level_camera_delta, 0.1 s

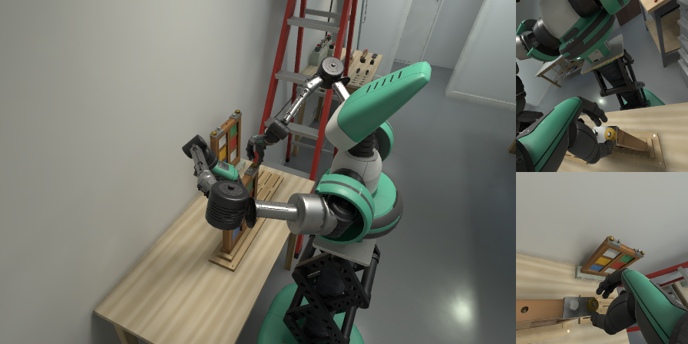R 32 799 1089, -1 100 0, -58 -1 81, 32, tips 15 23 125, 24 70 126, 6 70 125, -10 41 66, -21 40 59. L -65 800 875, 0 100 1, -100 0 -8, 33, tips 15 -23 124, 23 -71 126, 6 -71 125, -10 -41 66, -22 -39 60. Base. Camera 1158, 3 62 78, 100 -5 0

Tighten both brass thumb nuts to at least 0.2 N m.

R500500500500498500500t500500500i500500500m500500500r500500500l500500500 L500500500500500500499t500500500i500500500m500500500r500500499l500500500 B500500500
